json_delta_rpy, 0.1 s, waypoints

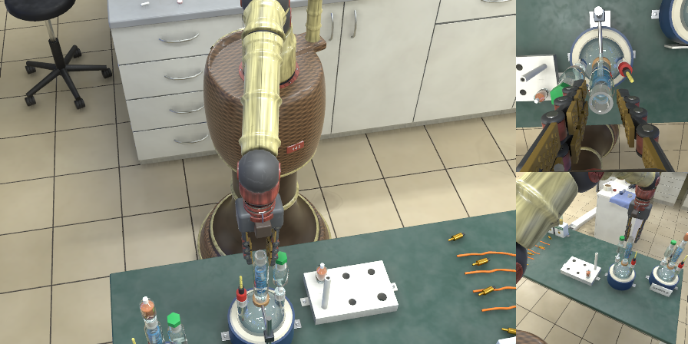R 662 -372 344, -1 0 -100, -31 -95 0, 34. Camera 1405 -765 1568, -59 31 -75, 48 88 -1

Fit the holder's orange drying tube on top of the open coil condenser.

{"arm": {"position": {"x": -1.9, "y": 1.0, "z": 0.2}, "rotation": {"roll": 0.0, "pitch": -0.2, "yaw": 0.7}}}
